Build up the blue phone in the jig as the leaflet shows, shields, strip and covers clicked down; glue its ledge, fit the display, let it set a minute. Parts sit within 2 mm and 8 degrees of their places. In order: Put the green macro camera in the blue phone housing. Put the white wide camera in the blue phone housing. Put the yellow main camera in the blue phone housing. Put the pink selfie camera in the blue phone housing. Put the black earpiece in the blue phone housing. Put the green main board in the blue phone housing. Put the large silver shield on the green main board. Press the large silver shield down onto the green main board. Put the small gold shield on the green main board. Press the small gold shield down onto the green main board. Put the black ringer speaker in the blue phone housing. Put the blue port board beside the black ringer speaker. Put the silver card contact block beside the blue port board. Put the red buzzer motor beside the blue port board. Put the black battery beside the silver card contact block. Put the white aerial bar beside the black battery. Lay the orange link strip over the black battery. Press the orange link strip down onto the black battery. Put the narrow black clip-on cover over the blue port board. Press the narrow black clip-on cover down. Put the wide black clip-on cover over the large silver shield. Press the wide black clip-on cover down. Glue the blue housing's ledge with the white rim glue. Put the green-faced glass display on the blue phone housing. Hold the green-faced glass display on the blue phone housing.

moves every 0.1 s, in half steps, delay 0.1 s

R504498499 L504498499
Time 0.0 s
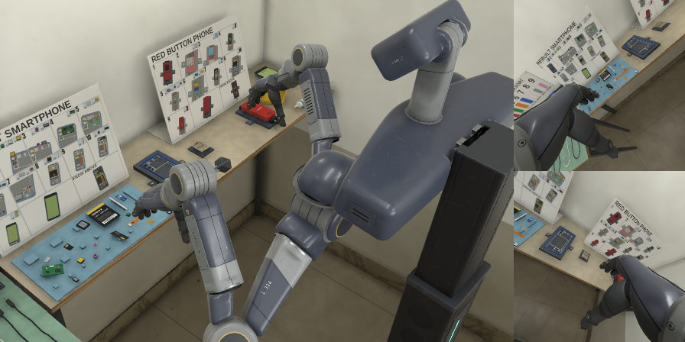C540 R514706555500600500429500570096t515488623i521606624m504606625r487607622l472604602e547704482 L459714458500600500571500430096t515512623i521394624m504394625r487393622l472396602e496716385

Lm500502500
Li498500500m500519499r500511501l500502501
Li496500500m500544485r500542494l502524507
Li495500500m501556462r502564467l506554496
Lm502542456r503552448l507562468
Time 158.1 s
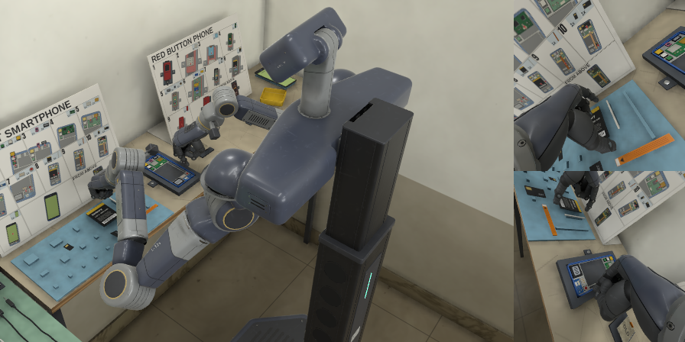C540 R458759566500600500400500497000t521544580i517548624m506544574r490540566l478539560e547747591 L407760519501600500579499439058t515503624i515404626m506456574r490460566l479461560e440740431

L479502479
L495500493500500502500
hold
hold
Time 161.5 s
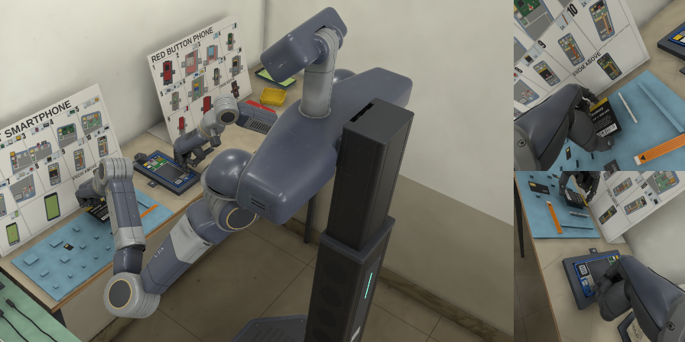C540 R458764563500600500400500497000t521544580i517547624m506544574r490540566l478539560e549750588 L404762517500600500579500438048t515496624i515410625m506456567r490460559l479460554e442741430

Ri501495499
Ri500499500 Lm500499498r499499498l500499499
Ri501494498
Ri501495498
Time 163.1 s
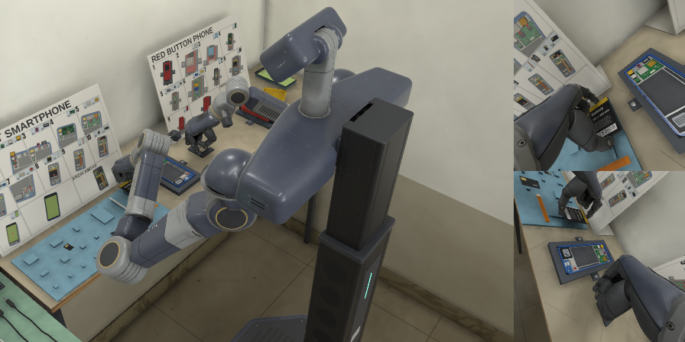C540 R467757579500600500400500497000t521544580i518547624m506544574r490540566l478539560e557747592 L425760541499600499579500438049t515496624i515410625m506455563r490458556l478458551e433738454

R552482585 L573500582e505484600
R544484574 L564502571500500502500
R533488556 L549504553
R519492531 L529508530500500500500
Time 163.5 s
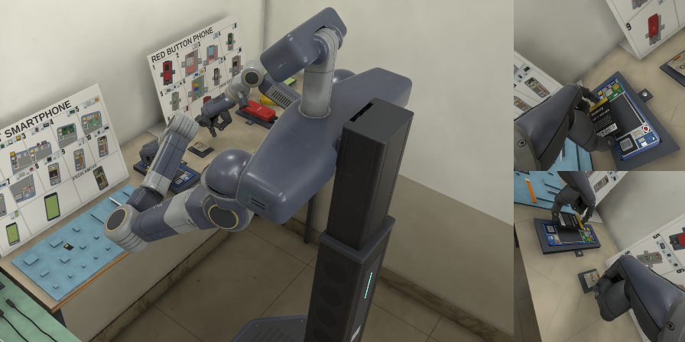C540 R477753597499600499400499497000t521544580i518547624m506544574r490540566l478539560e567746593 L440760559499600498579500439049t515496624i515410625m506455563r490458556l478458551e434735474

R507496509 L512512510
R502498498 L500512500
L499510496
L499506496
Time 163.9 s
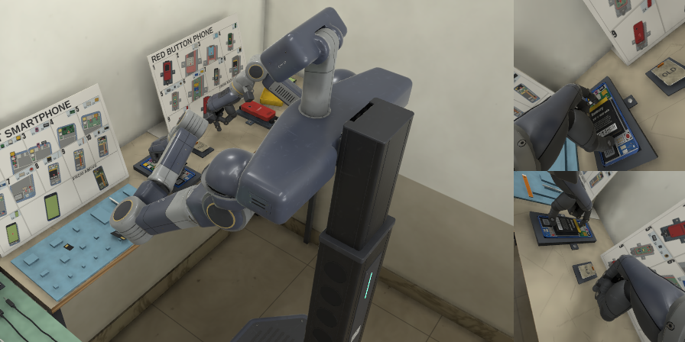C540 R480752602500600500400500497000t521544580i518547624m506544574r490540566l478539560e568745594 L444763564499600498579500439049t515496624i515410625m506455563r490458556l478458551e436735479

hold
hold
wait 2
R499498496
R499496494 L499500496
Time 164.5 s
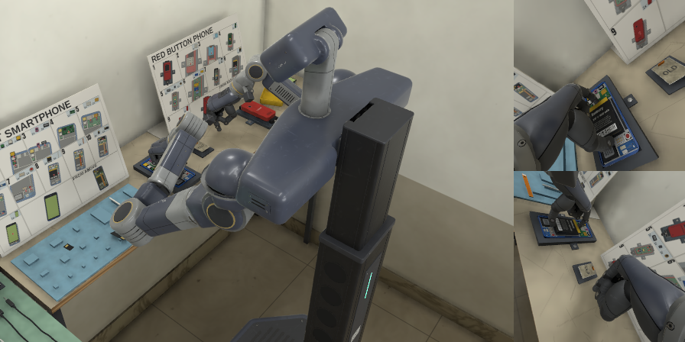C540 R480752602500600500400500497000t521544580i518547624m506544574r490540566l478539560e568745594 L443763564499600498579500439049t515496624i515410625m506455563r490458556l478458551e436736479

hold
L499498496
hold
hold
L504502497
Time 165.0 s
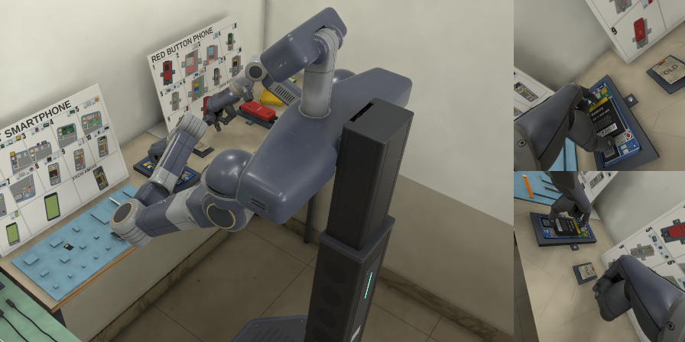C540 R480752601500600500400500497000t521544580i518547624m506544574r490540566l478539560e568745594 L443764563499600498579500439049t515496624i515410625m506455563r490458556l478458551e436736478

L504504497498498500500
L504504497
Lt498492500i500507500r500499500
Lt500498500i500502500r500499500
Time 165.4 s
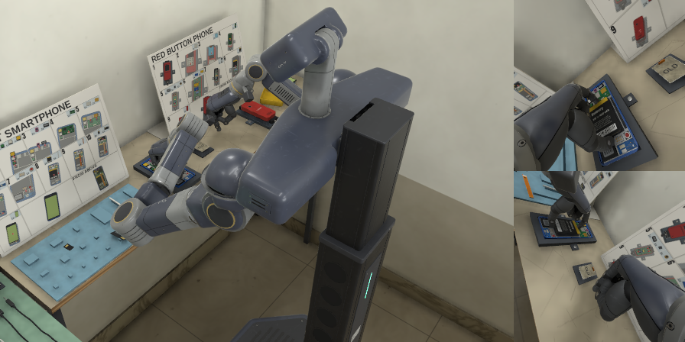C540 R480752601500600500400500497000t521544580i518547624m506544574r490540566l478539560e568745594 L444764563499600497579499439049t515496624i515410625m506455563r490458556l478458551e436736479

Lt500501500i500499500r500501500
Lt501503500i500498500r500501500
hold
hold
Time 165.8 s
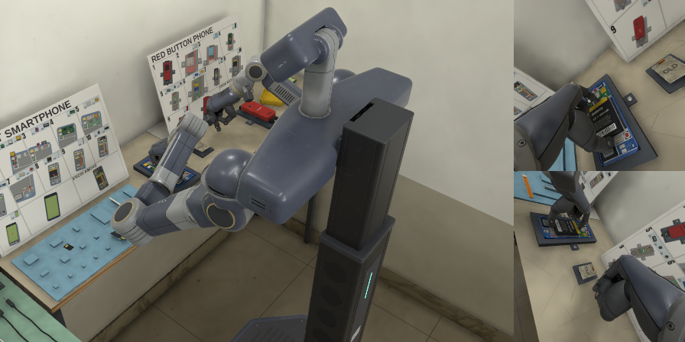C540 R480752601500600500400500497000t521544580i518547624m506544574r490540566l478539560e568745594 L444764563499600497579499439052t515497623i515407625m506455563r490458556l478458551e436736479

hold
hold
hold
Lt500501501
hold
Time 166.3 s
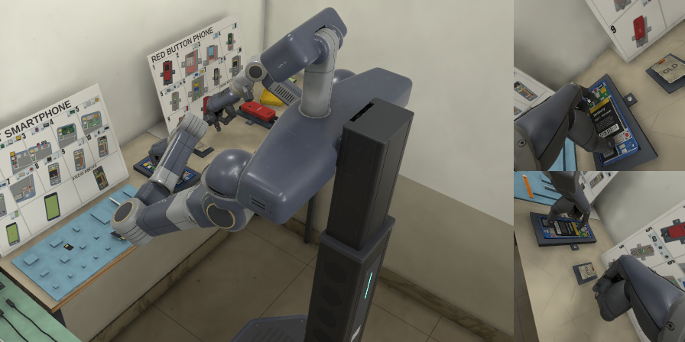C540 R480752601500600500400500497000t521544580i518547624m506544574r490540566l478539560e568745594 L444764563499600497579499439052t515498623i515407625m506455563r490458556l478458551e436736479

hold
hold
hold
L502500498t500502499i500498500
L502492498
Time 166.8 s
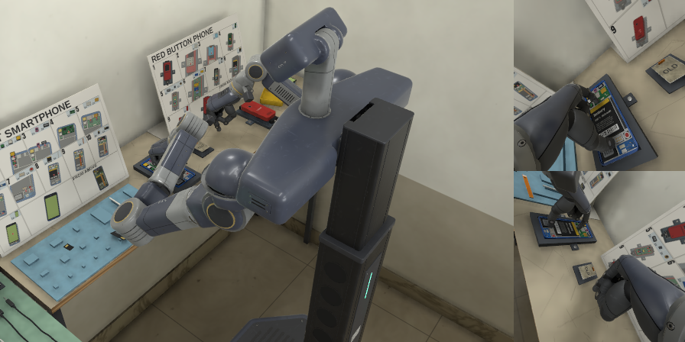C540 R480752601500600500400500497000t521544580i518547624m506544574r490540566l478539560e568745594 L444764563499600497579499439053t515499624i515407625m506455563r490458556l478458551e436736479

L499484496502502502500t500498500i500505498m500502511r500502510l501503509
L492480487502514502500t500492496i500514486
R497500494 L482482478502526502500t501486488i501515483e481494454
R481502479 L475488471502532502500t501487484i501511486e481496440
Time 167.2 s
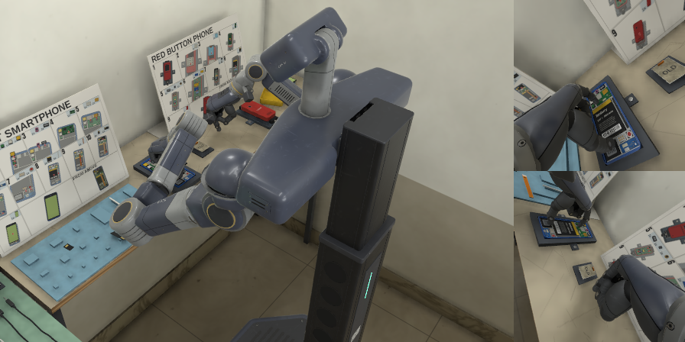C540 R480752601500600500400500497000t521544580i518547624m506544574r490540566l478539560e568745594 L443762562498600498577500436047t515497624i515413622m507457571r490460563l479461557e435735477

R461506459 L475492469502536500500t501491486i502509494m500500501e486502435
R442512440 L475496469502536500500t500490493i501510499e490504435
R428514428 L473498470502536500500t500490497i501512499
R421514423 L475500469502536500500t501488499i501511500
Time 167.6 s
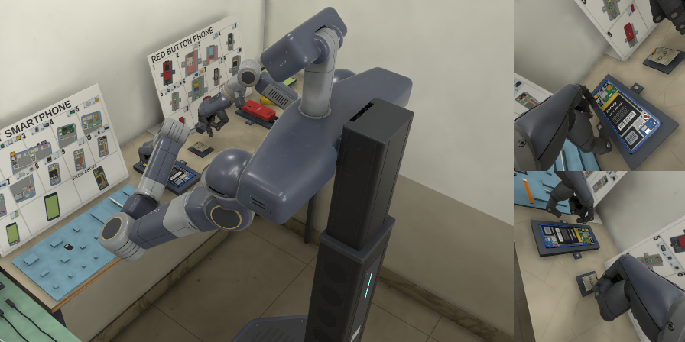C540 R472754594500600500400500497000t521544580i518547624m506544574r490540566l478539560e562745594 L438760557497600499558501418025t516482607i517428608m506457574r490460566l479461560e432735464

R421514421 L475500469504534499500i501505500
R423516421e427490497 L475498469504534497500i501504500
R426516425e428486495 L475498469502536498500t500495500i500502500
R440512438e440488493 L473498472502536500500t499505500i500504499m500500499r500500499l500499499
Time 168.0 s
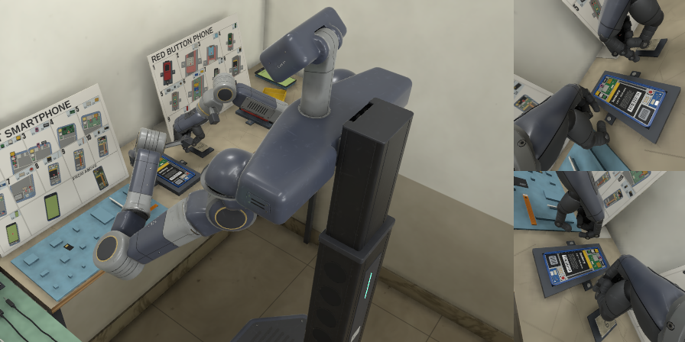C540 R455757577500600500400500497000t521544580i518547624m506544574r490540566l478539560e546743594 L432760550498600502534503406008t517470606i518437608m506457574r490460566l479461560e432736451

R457508456 L473500472502534500500t500501500i500501500m500499500r500499500l500499500
R478502477 L475500471502534500500t500501500
L477498471502536500500t501497499i500502499m500500499r500500499l500500499
L475498471502536500500t501498500i500499500m500500501r500501500l500501500
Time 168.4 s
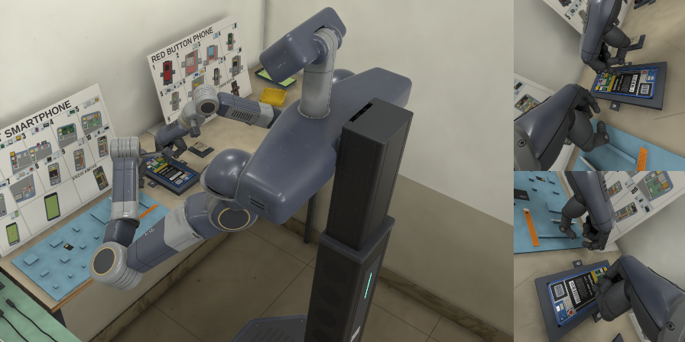C540 R444759567500600500400500497000t521544580i518547624m506544574r490540566l478539560e536741593 L426760544500600504508504400008t517471606i518440608m507456574r490459566l479461560e432735443

L475498471502536502500t500499500i500501500e496488484
R502500500 L475500471502536500500t500497499i500502499m500500499r500500499l500500499e494486489
L475500471502534500500t500499500i500501500m499500500r500500501l501500500
L473500472502534500500t500498500i500499500
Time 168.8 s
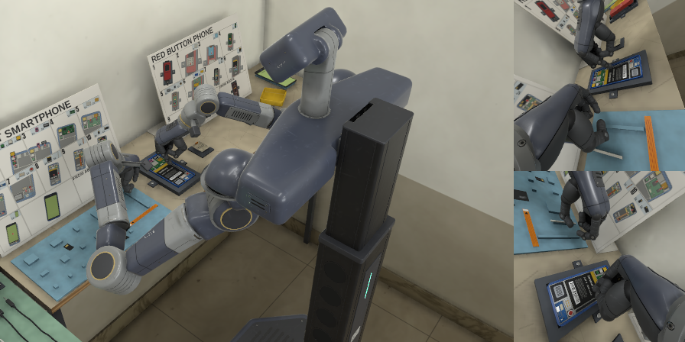C540 R444759567500600500400500497000t521544580i518547624m506544574r490540566l478539560e537742593 L421760538501600506481506402005t518468606i518441607m507456574r490460565l478461559e432732439

L475500471502536500500m500500501r500500501l500500501
L478504473502536500500
L478510475502536500500
L481516479502534500500
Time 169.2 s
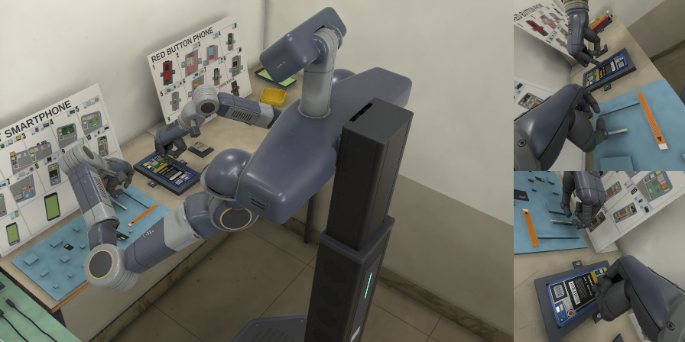C540 R444759567500600500400500497000t521544580i518547624m506544574r490540566l478539560e537742593 L415760532503600507456508410003t518467606i518440607m506456574r490460566l479461560e431731440

L485516482500530500500
L492510489500518500500
L499502496
hold
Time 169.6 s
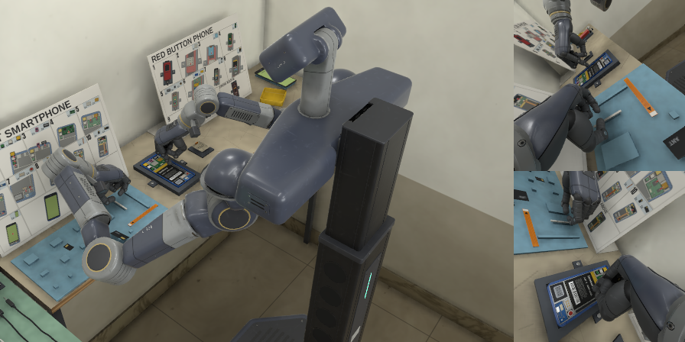C540 R444759567500600500400500497000t521544580i518547624m506544574r490540566l478539560e537742593 L411763529505600507439509421003t518466606i518440607m506456574r490460566l478461560e429730443

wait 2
L502500500
R504500501 L502500502
R505500503
hold
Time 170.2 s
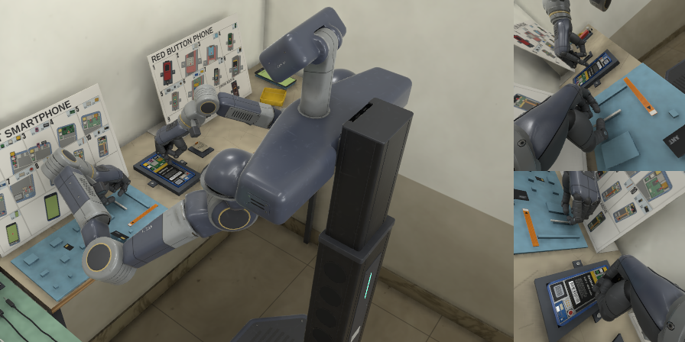C540 R444759567500600500400500497000t521544580i518547624m506544574r490540566l478539560e537742593 L411764529505600507439509421003t518466606i518440607m506456574r490460566l478461560e430730443

hold
hold
R502508488 L506508497
R503516479 L509516495498500500500e501502496
R503516483 L507518495
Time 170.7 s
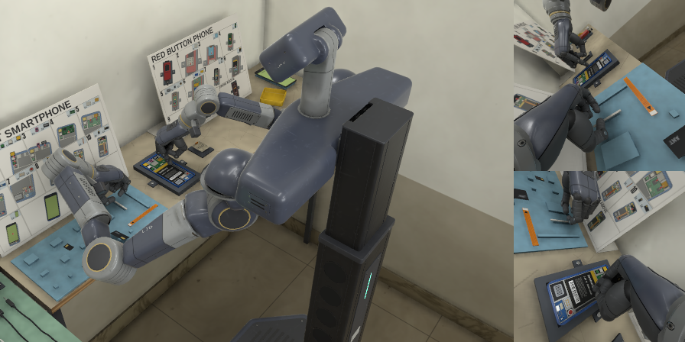C540 R445760567500600500400500497000t521544580i518547624m506544574r490540566l478539560e537742592 L411764529505600507439509421003t518466606i518440607m506456574r490460566l478461560e430730443

R503512493 L506514497
R502512498 L504514499
R502510500 L502508500
L502504500
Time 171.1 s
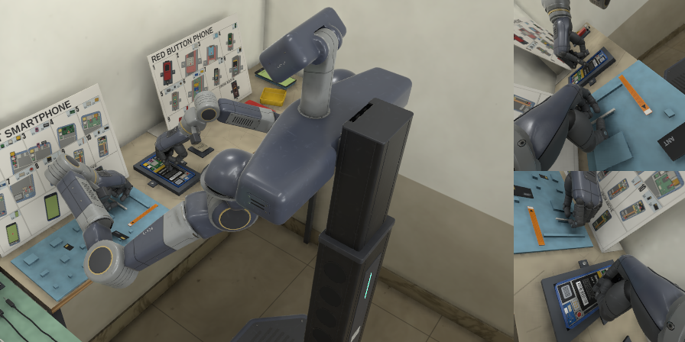C540 R445763564500600500400500497000t521544580i518547624m506544574r490540566l478539560e538744591 L412768528505600506439508421003t518466606i518440607m506456574r490460566l478461560e431731442

hold
hold
Ri499501500 Lt500496500i500504500
Lt500495500
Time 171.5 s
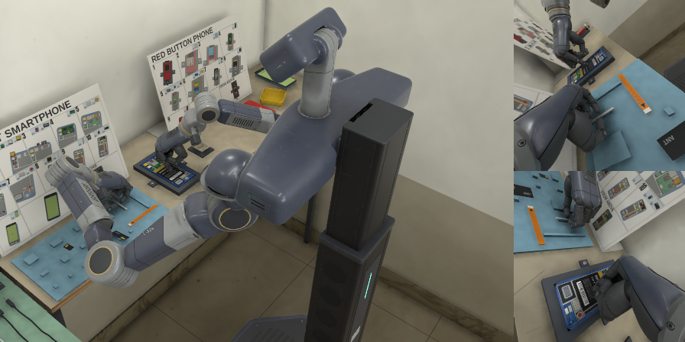C540 R445764564500600500400500497000t521544580i518547624m506544574r490540566l478539560e538744591 L412769528505600506439508421003t518466606i518440607m506456574r490460566l478461560e431732442

Li500504500
Ri500499500 Li501505500
Ri500501500
Ri500499500 Lt500499500i501505500
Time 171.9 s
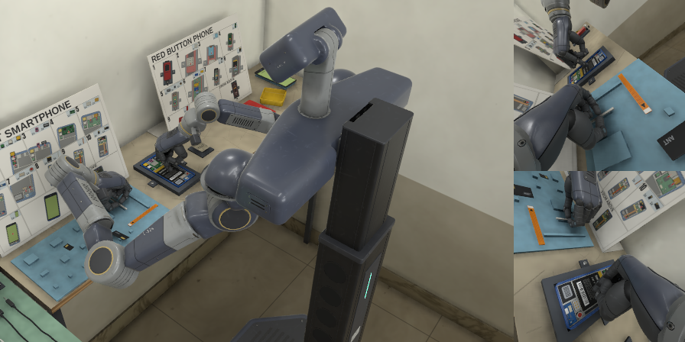C540 R445764564500600500400500497000t521544580i517547624m506544574r490540566l478539560e538744591 L412769528505600506439508421000t518462606i519445608m506456574r490460566l478461560e431732442

Ri499502500 Lt500502500i499500500
Lt500499499i500502499m500500499r500500499l501500499
Ri499503501 L502498500t500497498i500502498m500500497r500500497l501500497
L502494500i501504498
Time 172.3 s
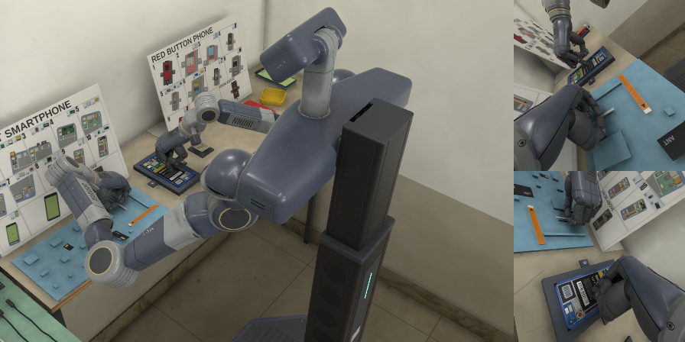C540 R445764564500600500400500497000t521544580i517546624m506544574r490540566l478539560e538744591 L412769528505600506439508421000t518462606i519447608m507456574r490460566l479461559e431731442

Ri499504501 L502488500m500500497r500500497
L504484499m500500497r500500497l500500497
L502482500t501496498m500500497
Ri499504501 L502486500m500500497r500500497
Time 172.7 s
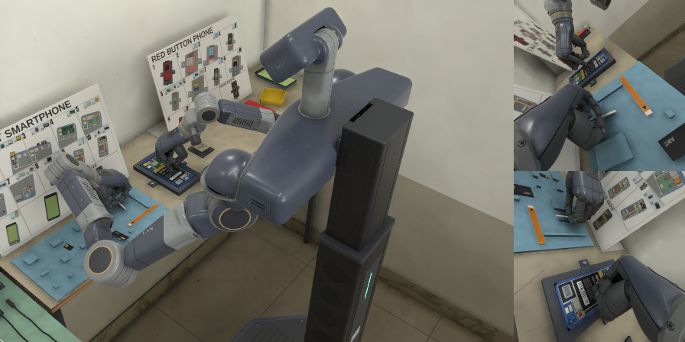C540 R445764564500600500400500497000t521544580i517547624m506544574r490540566l478539560e538744591 L413766528505600507439508421000t517462606i519447608m507456570r490460562l479461556e430731442

Lm500500497l500499498
Ri499505502
Lm500500497r500499498
R502502500
